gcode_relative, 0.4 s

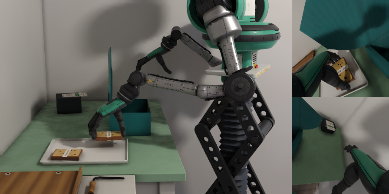R 405 -109 173, 1 -1 -100, 100 9 1, 96, tips 15 -36 106, 21 130 107, 4 130 109, -13 131 105, -31 125 83. L 306 428 48, 0 0 -100, -84 -54 0, 87, tips 16 6 125, 21 -96 126, 4 -96 125, -12 -95 121, -27 -102 104. Base. Camera -393 1464 460, 46 -86 -22, -88 -47 0

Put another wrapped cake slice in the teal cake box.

T2 G91 G1 X-36.4 Y-60.2 Z50.9 A3.8 B8.4 C17.5 S71.5
T2 M100 (thumb) -0.7 1.0 -0.1
T2 M100 (little) -0.2 5.7 3.1
